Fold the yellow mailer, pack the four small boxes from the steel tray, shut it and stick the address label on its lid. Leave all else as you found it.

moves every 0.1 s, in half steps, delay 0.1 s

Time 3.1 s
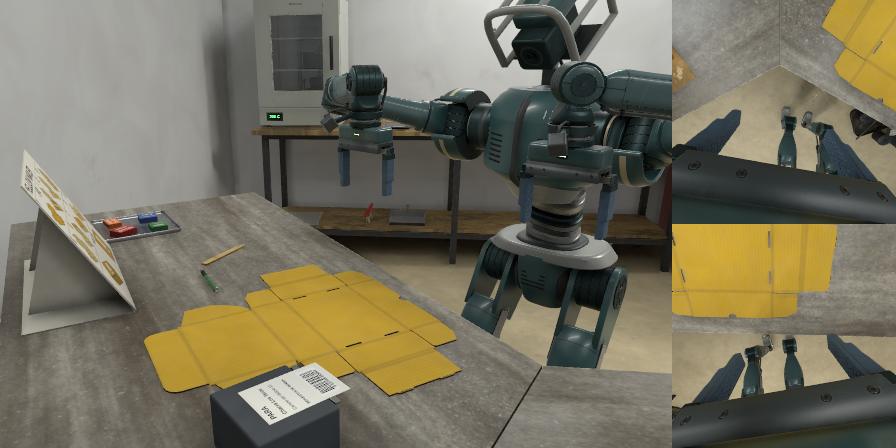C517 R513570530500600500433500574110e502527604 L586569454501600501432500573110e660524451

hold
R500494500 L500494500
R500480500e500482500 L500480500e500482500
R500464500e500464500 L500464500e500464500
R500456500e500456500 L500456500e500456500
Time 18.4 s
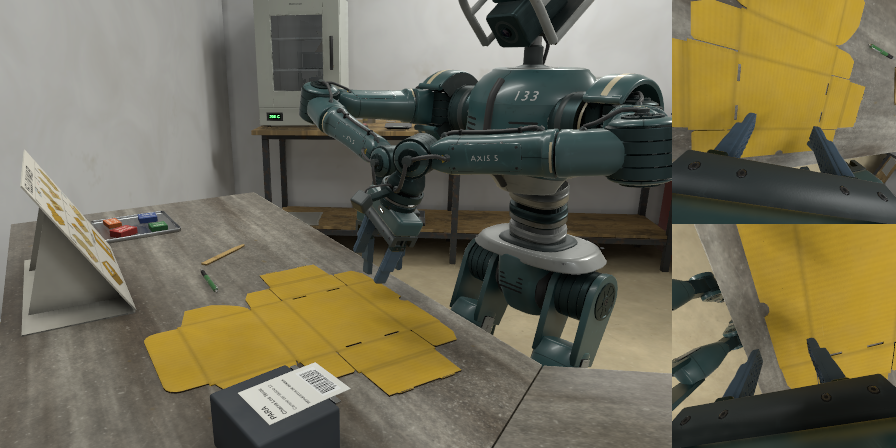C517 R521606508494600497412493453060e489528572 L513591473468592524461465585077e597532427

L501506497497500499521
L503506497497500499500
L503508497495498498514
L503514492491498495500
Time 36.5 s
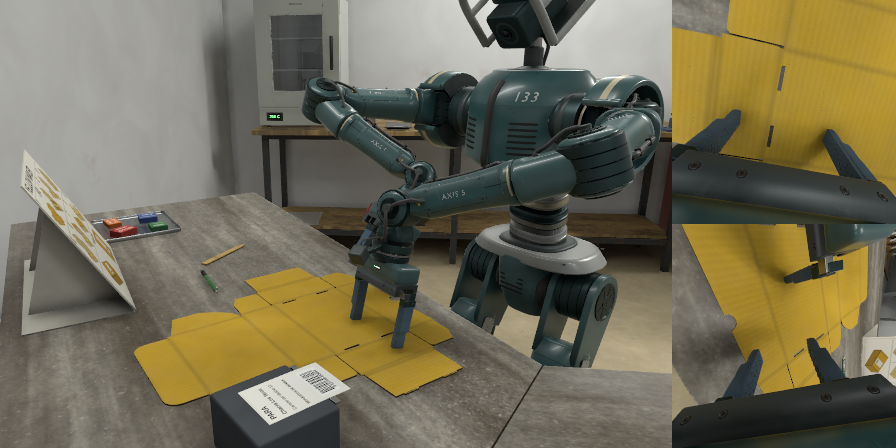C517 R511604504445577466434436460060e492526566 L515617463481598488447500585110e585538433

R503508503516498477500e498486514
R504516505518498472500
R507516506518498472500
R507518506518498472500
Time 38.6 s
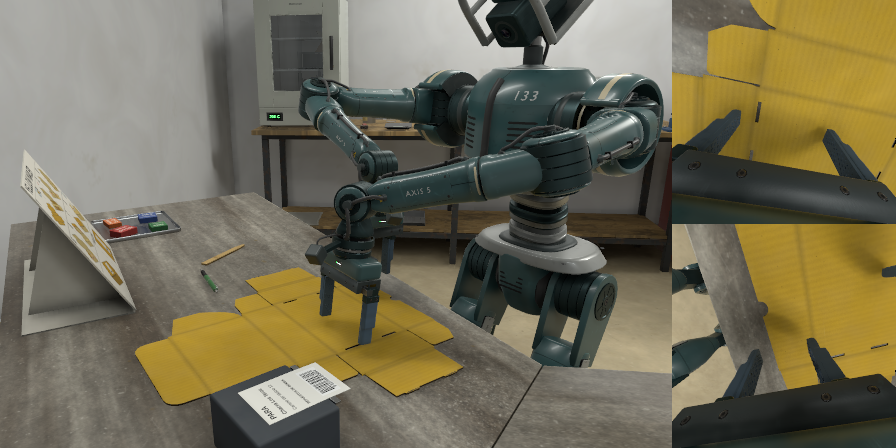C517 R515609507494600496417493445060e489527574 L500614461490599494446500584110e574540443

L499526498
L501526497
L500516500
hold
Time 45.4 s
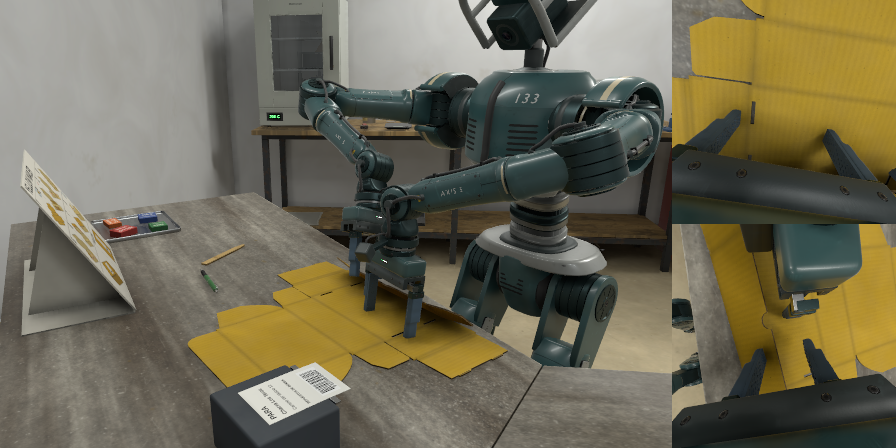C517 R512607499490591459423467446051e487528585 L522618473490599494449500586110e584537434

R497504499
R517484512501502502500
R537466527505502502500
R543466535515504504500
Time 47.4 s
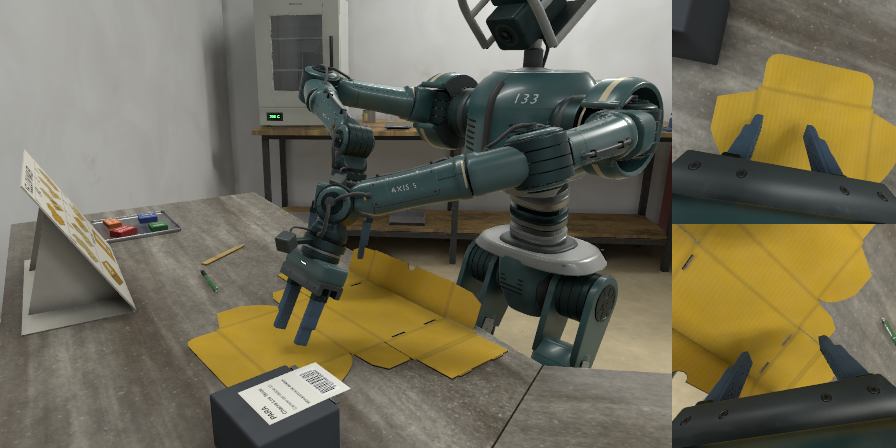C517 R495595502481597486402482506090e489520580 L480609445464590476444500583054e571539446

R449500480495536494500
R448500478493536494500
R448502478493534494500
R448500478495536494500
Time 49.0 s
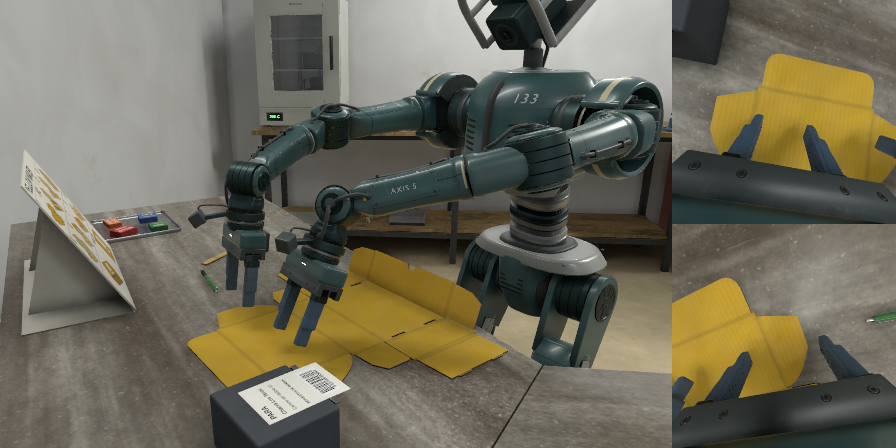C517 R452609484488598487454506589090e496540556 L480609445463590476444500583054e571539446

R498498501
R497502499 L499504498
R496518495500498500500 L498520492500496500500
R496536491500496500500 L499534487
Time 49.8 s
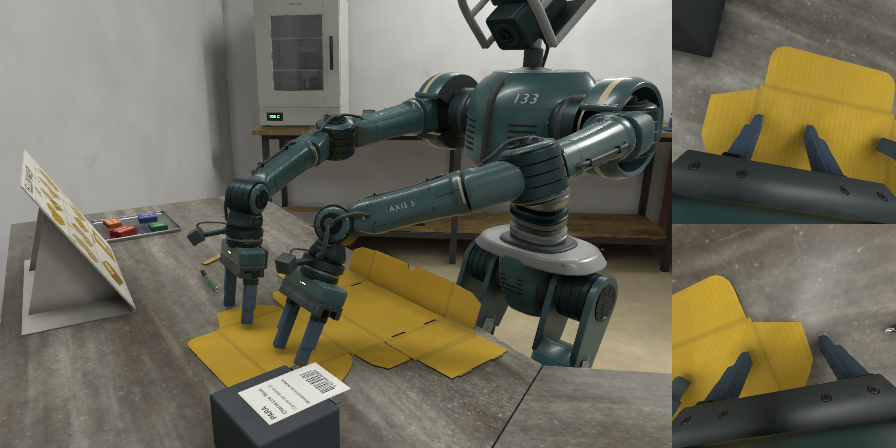C517 R451617483487598487452506588090e499546552 L480617443464590475442500581055e570544447

L501522502
hold
hold
R506504489
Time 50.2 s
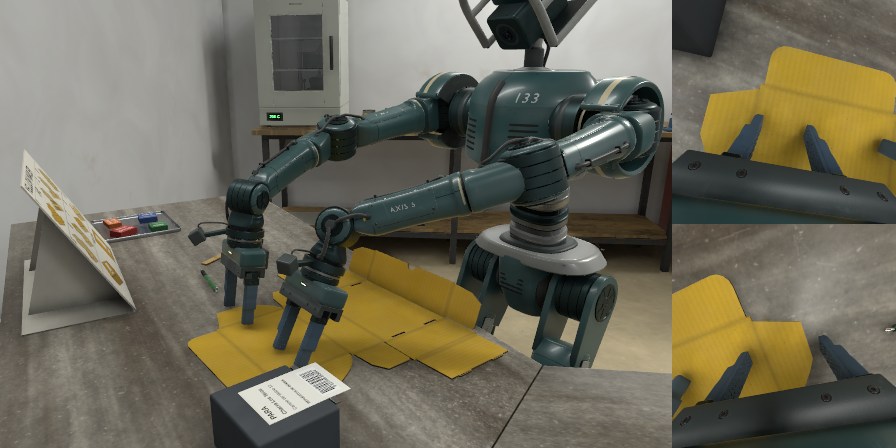C517 R452617484487598487452505588089e499546552 L480617443463589473442500581055e570544448

R510504480
R513504476
R507504481
hold
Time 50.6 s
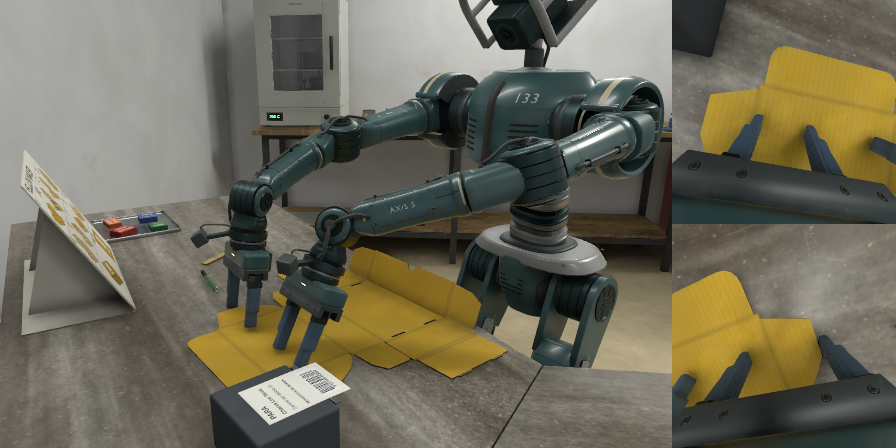C517 R453617481487598488453504588090e501546549 L480617443464589473442500581055e570544448

R505500487
R505494487497498497500
R505486487494498496500
R506480484
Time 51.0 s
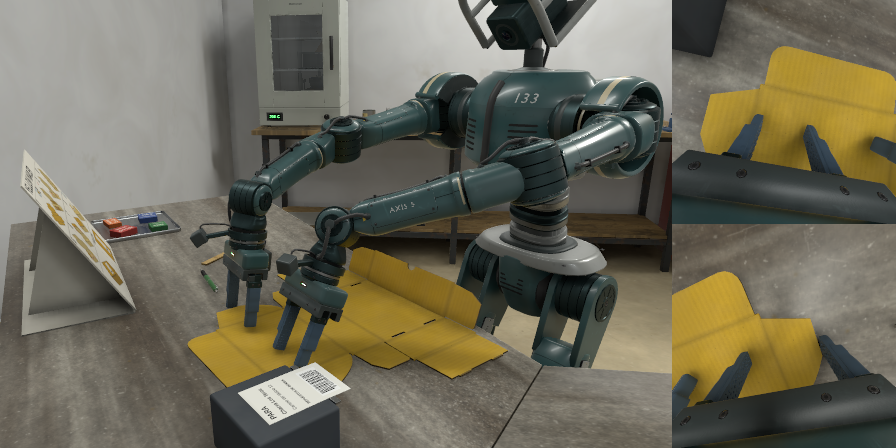C517 R453617481487598488452505588091e501547548 L480617443464589473442500581055e570544448

R508476483494498496500
R510472480491498495500e491476509
R509472482491498495500
R501490497
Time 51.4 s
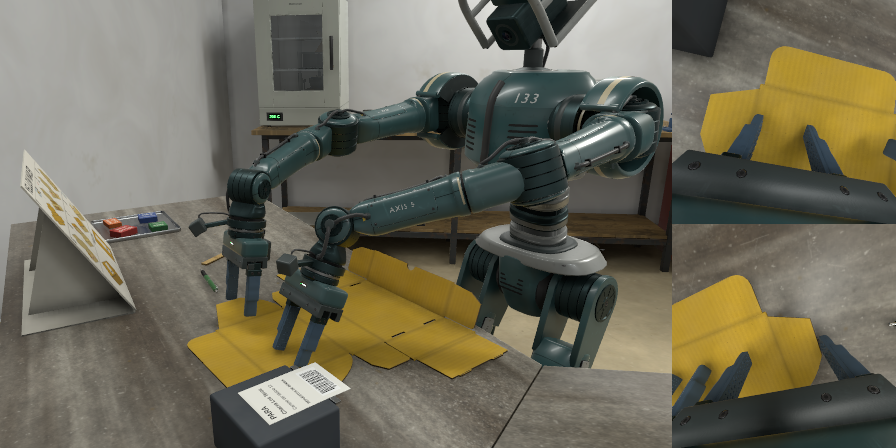C517 R454611480489598484452509587091e499543550 L480617443464589473441501581055e570544448

R491512513500500500500
R490530516505502502500
R492538506505502502500 L501522502
R497532495503500501500
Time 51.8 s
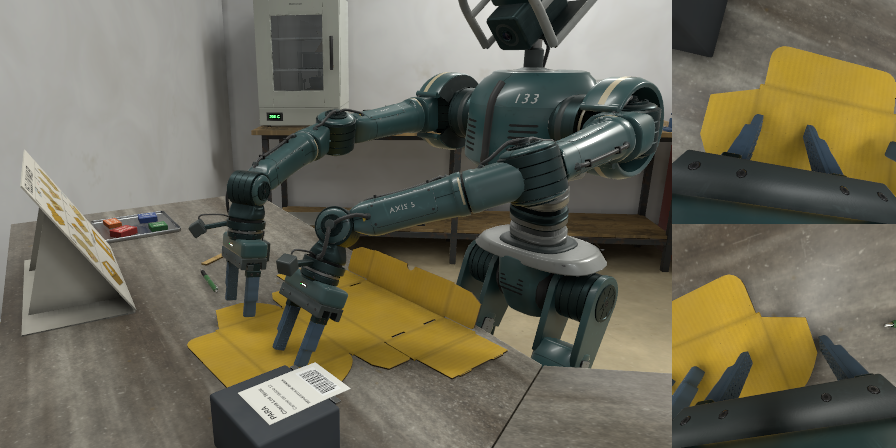C517 R453614482488598486452507588090e498543552 L480617443464589473441500581055e570544448

R501520493
R504510489
R503506488
R503504488497500499500
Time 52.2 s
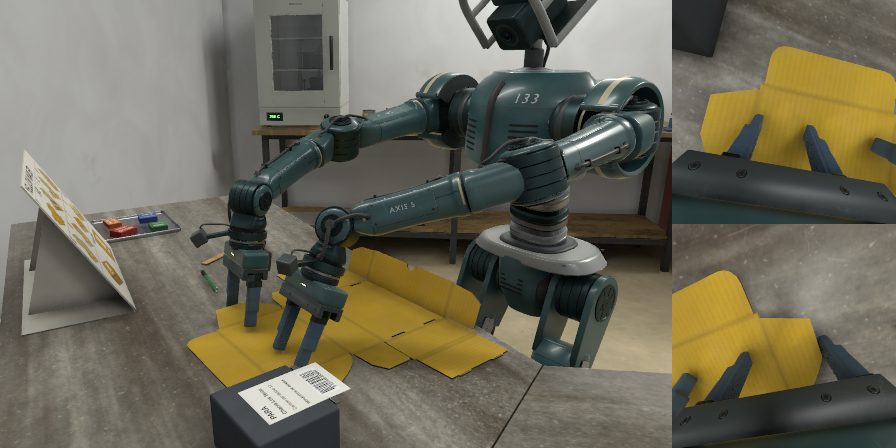C517 R453617481487598487452506588090e501546549 L480617443464589473441500581055e570544448

R504500489491498495500
R504492489482496491500
R505482491474494486500
R507476490468492484500
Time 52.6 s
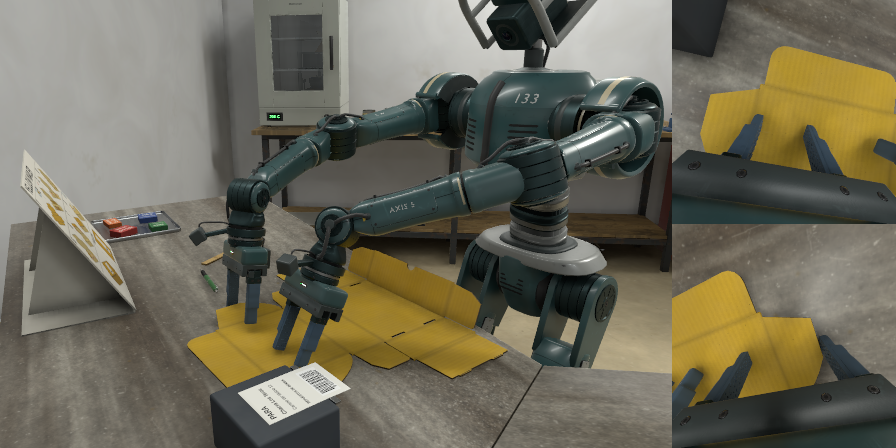C517 R453616481491597479452514586091e499546552 L480617443464589473441500581055e570544448

R507474490467492482500
R507474490467492480500
R507476490467494482503
R506478489467494482500
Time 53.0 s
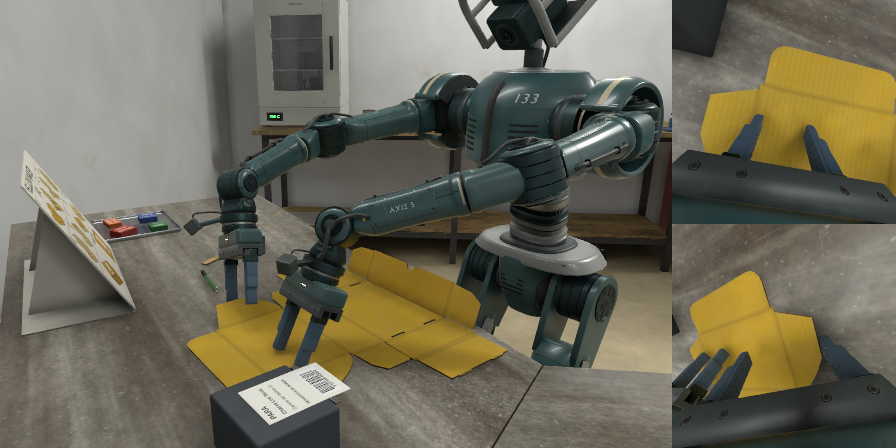C517 R454610481505590457451539578092e493547564 L480617443464589473441500581055e570544448

R505478487468496484505e493516532
R506476484466498485500e494518529
R506476484467498482506e499524522
R503480483469502481500e500522515
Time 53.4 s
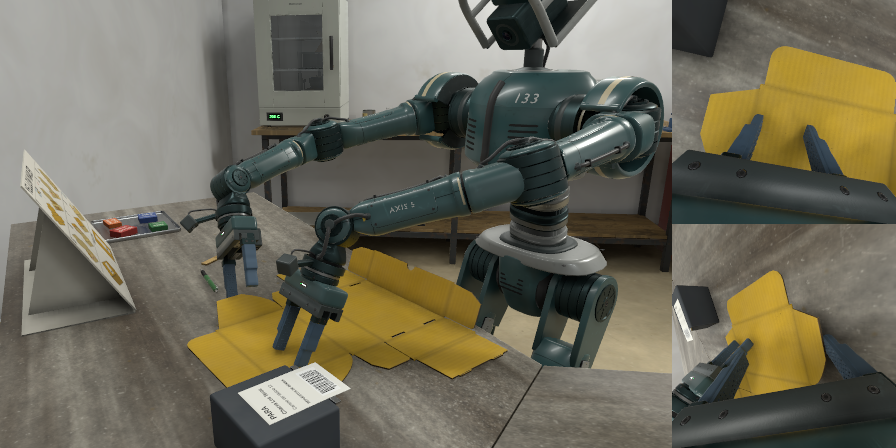C517 R455605479515577438455561565105e491550571 L480617443464589473441500581055e570544448

R499482483473506480504e503524507
R496484482473508480500e506528504
R494488483473510480500e507528506
R491490485474514481500
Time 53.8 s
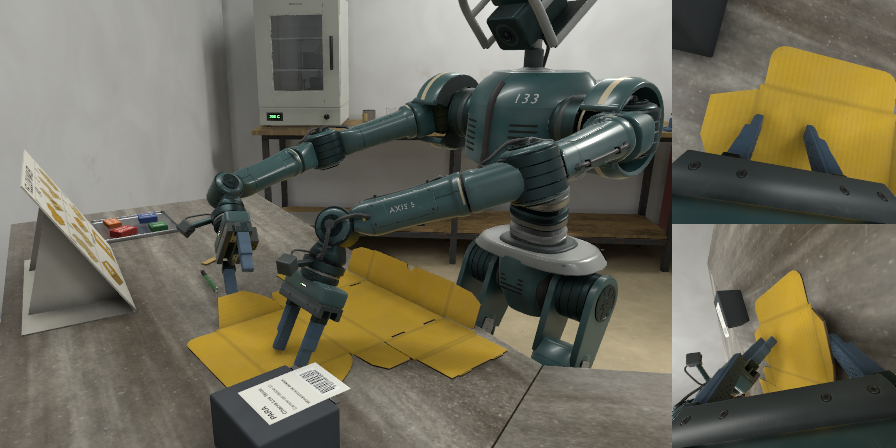C517 R455602476522561424468578553110e492555573 L480617443464589473441500581055e570544448

R490492487473514484500
R488498499476512487500
R487504510481510491500
R488506517483508492500
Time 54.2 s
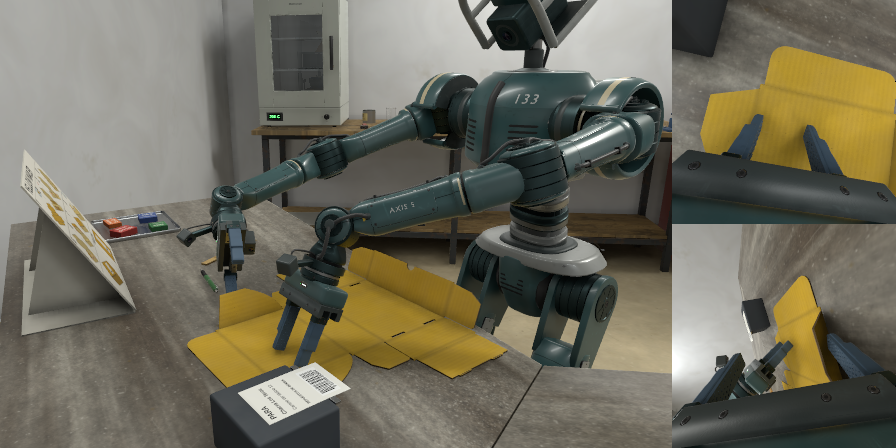C517 R453601476520544412481589541110e493562576 L480617443464589473441500581055e570545448

R489506518483508492500 L503516505504502498503
R487506519483508492500 L514490511e511478486
R487504519486508493500 L533464520503500497510
R495502513491504495500 L555460532
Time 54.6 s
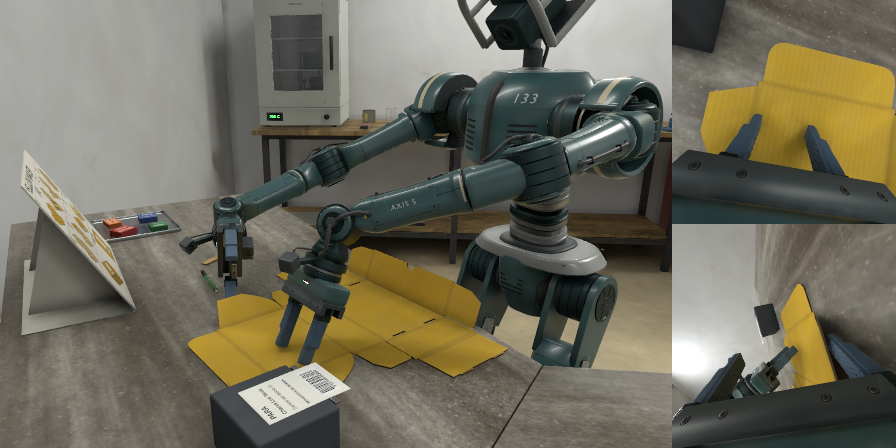C517 R450602480516532407488595530110e494567582 L482615444465590475442500581062e571543447

L575482547502500499512
L582498548503500497500
R500502500e498500501 L584500549503500497512e536478468
Re500502504 L585500551503500497500e532478474
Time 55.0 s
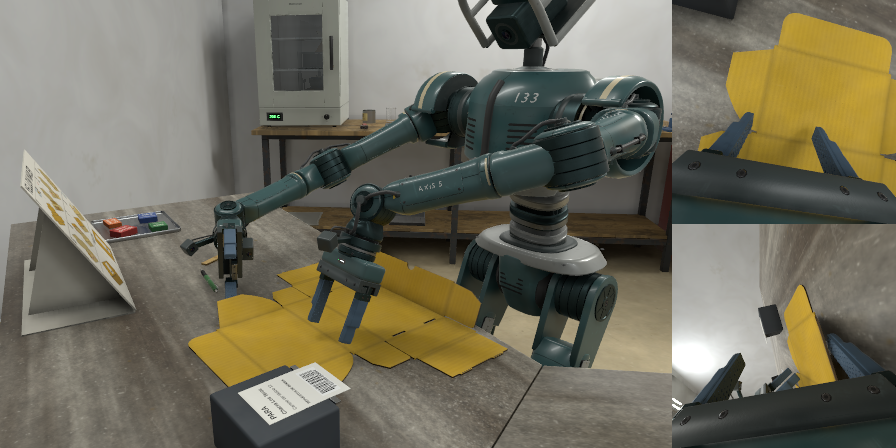C517 R450602481515529406490596528110e495569583 L497611454466591476442500581083e579536438

L585500551502500495512e531486477
L584500549502500495500e528490480
L585500551503500497513e524492485
L583502550503500497500e522494485
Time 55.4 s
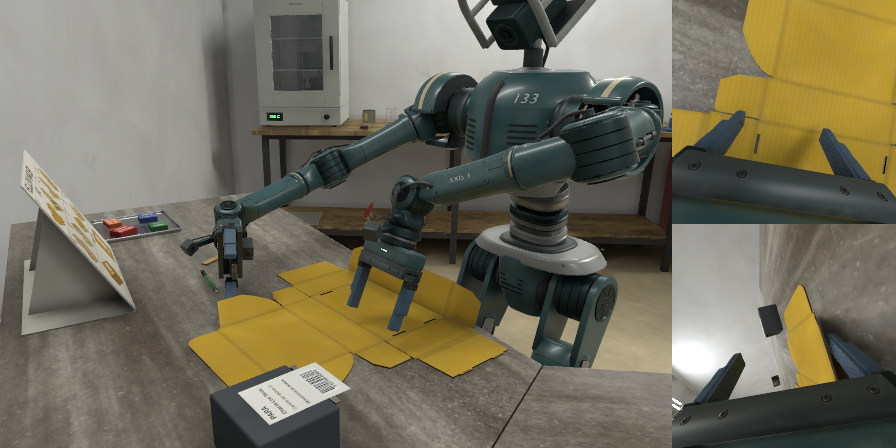C517 R450602481515529406490596528110e495569583 L516611465468592477442500581104e586533433

L580502549
L565514540498500501500
L549524530497500503500
L526528519
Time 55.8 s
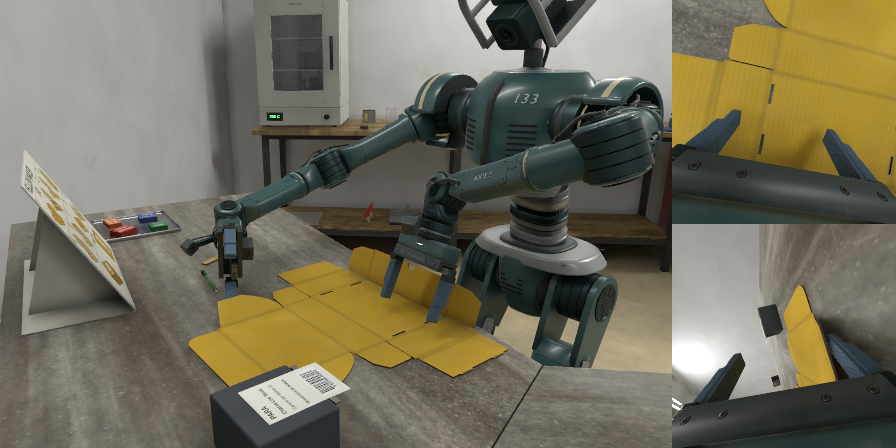C517 R450602481515529406490596528110e495569583 L531613475467592477442500581110e589533431

L507528506498500501500
L500528500
L500524500e495508503
L500524500
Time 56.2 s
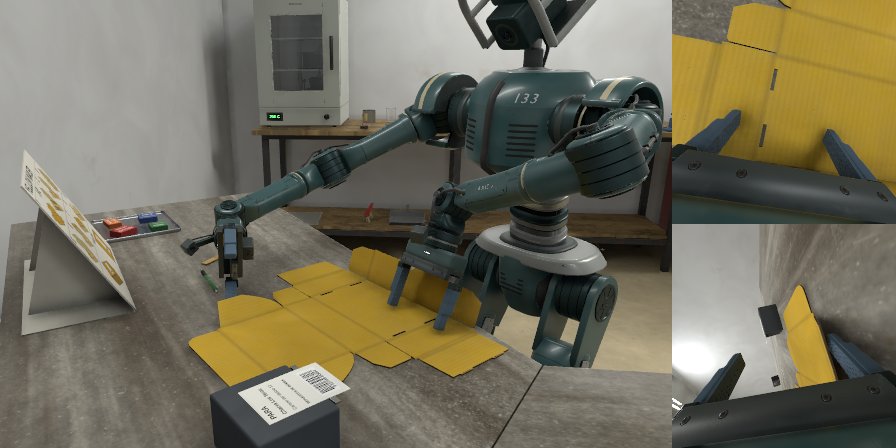C517 R450602481515529406490596528110e495569583 L534617477466591475442500581110e588537431

hold
hold
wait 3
R497502497
hold
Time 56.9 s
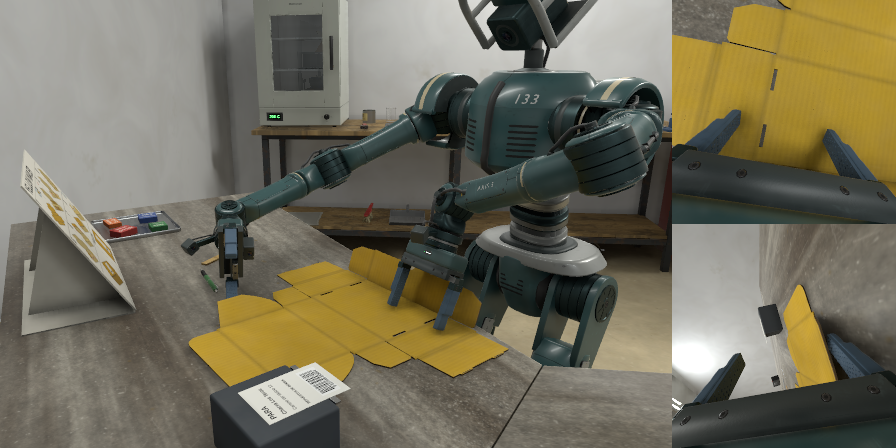C517 R450602481515529406490596528110e495569583 L534617477466591475442500581110e588537432

R497502497
hold
hold
R533502496490496511500
R567500493482490524500
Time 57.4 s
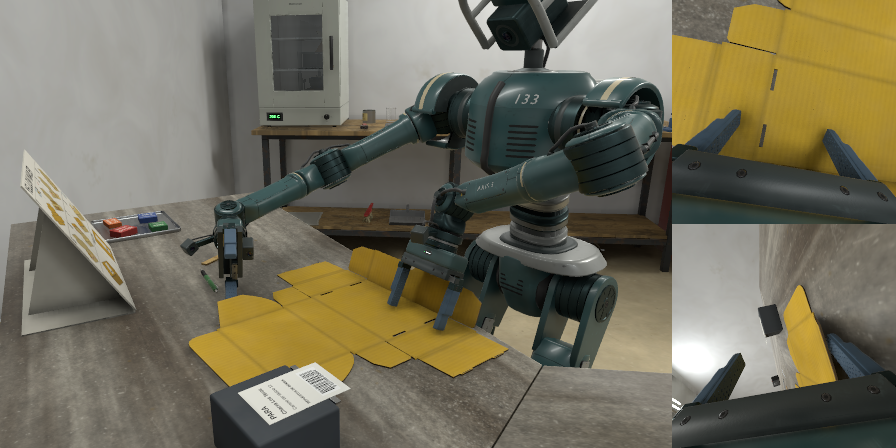C517 R450602481515529406490596528110e495569583 L534617477466591475442500581110e588537432

R570494498482486528500
R554482502484482527494
R542478505488478526500e500500515
R534476506490476527483
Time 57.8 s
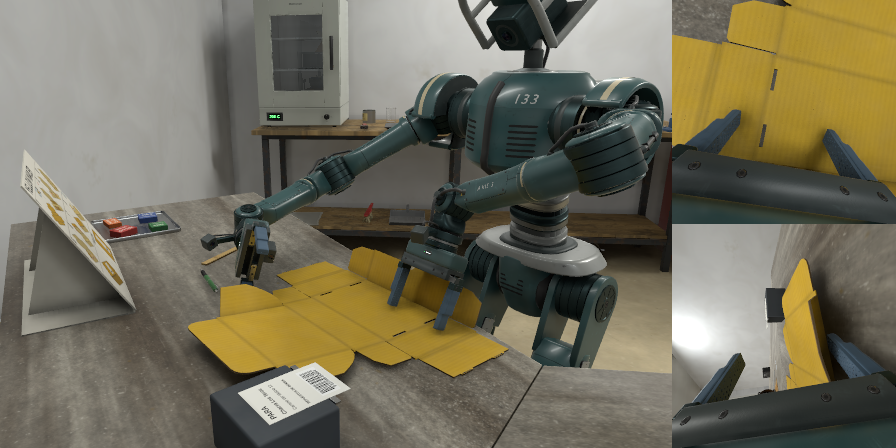C517 R462600482519521404469594515110e498575592 L534617477466591475442500581110e588536432

R529478511490476527500
R531482514489476525484
R530488517491476524500
R531492519491474524480
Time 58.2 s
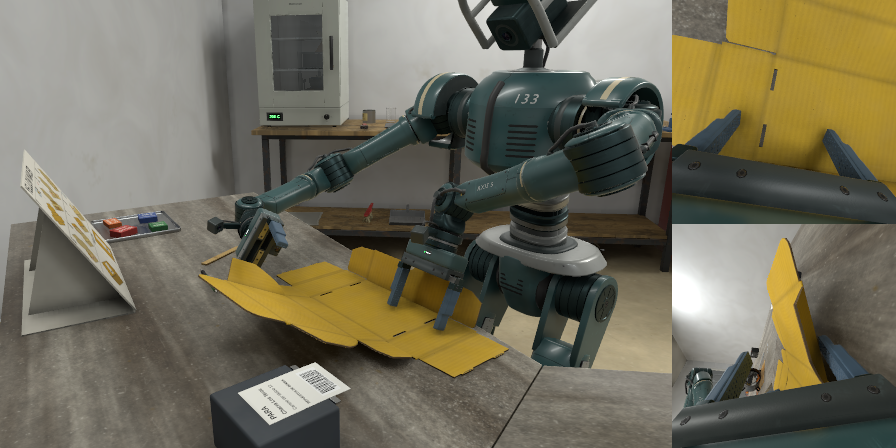C517 R468595485530520407448585502085e497574595 L534617477466591475441500581110e588536432

R529498520491474524500
R526504519491474524479
R524506519489474523500
R524508519489476523483
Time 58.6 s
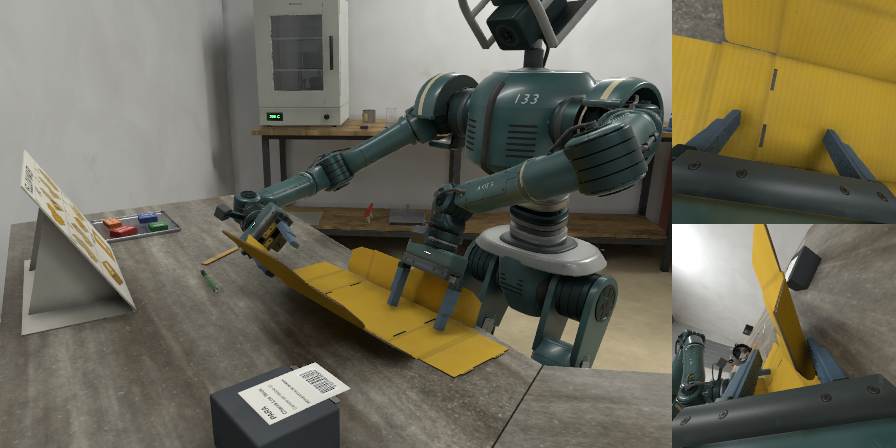C517 R473594490542521412433572486056e497574596 L534617477466591475441500581110e588536432

R523510516487478524500
R522510514485478525486e501500497
R522510514484478523500
R522510514484478523492
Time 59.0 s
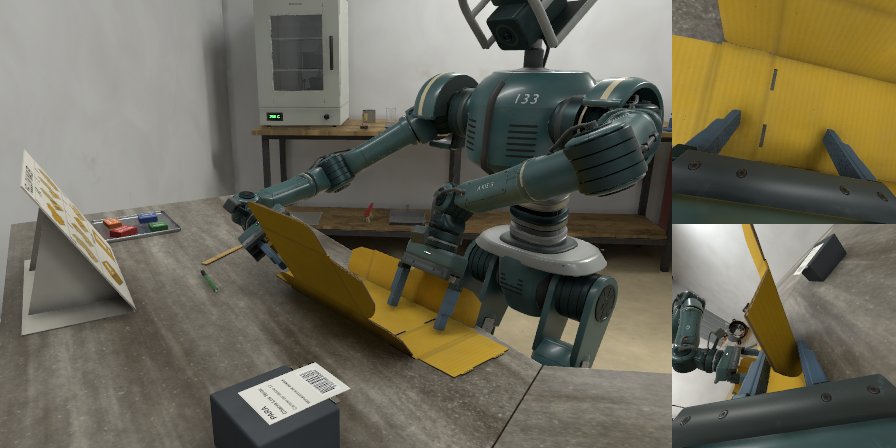C517 R478595494551521417424556467031e497575596 L534617477466591475441500581110e588536432

R521508512482478524500
R518504511482478524490
R516502510485478525493
R516502510485478525500
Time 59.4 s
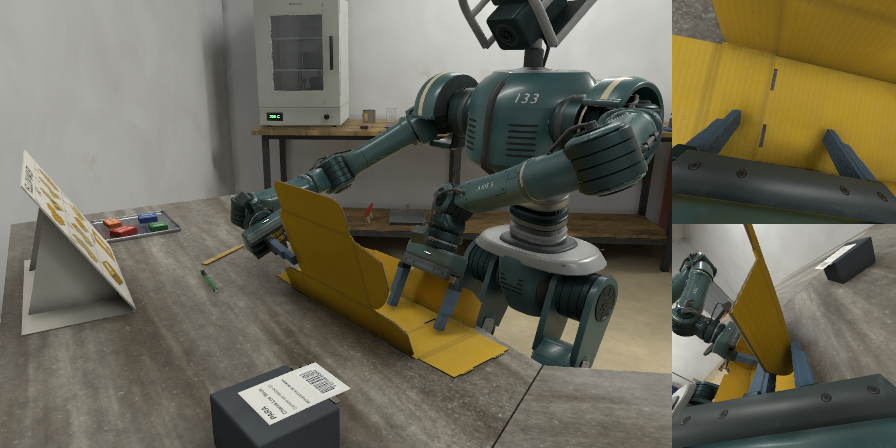C517 R482595497560521422421535449015e498575595 L534617477466591475441500581110e588536432

R517502514482478524500
R520502515482478524497
R520504515481480524500e498496505
R518504516481480524500
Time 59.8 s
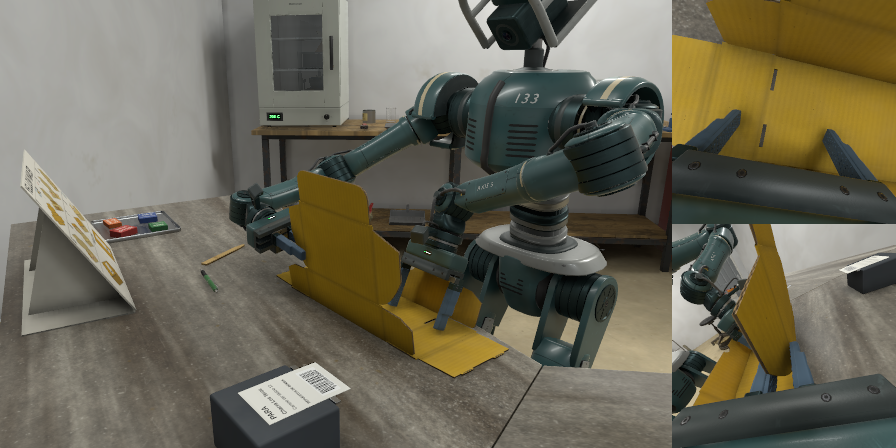C517 R485594500567523429426513434016e498575594 L534617477466591475442500581110e588536432

R518504516483482525500 L498524501501500502500
R518504516483482525500 L499522503498500505500
R521508517481484526500 L499522503497500508500
R520510515482486528500 L500522504497500508500
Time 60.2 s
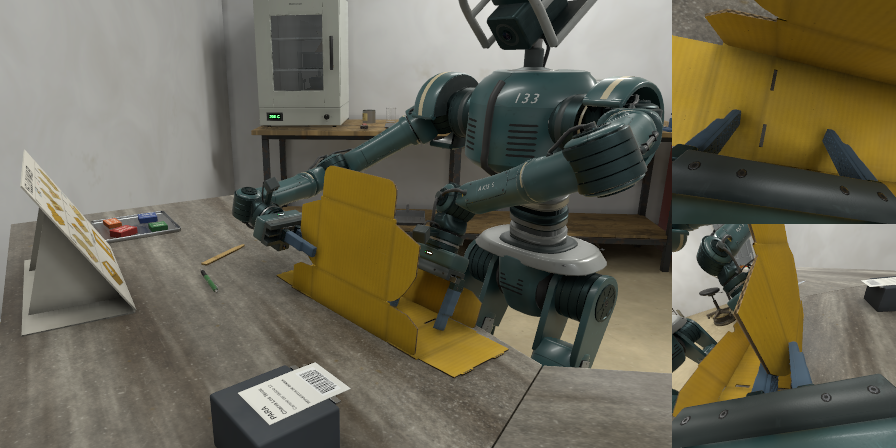C517 R490595503571527435436489424015e498575597 L534617477463589473442500581110e587537432

R520512515483486530500 L498522505497500508500
R520512515485486529500 L498520505498500505500
R520514515485486529500 L499520507498498505500
R517514514483486530500 L499520507497498508500
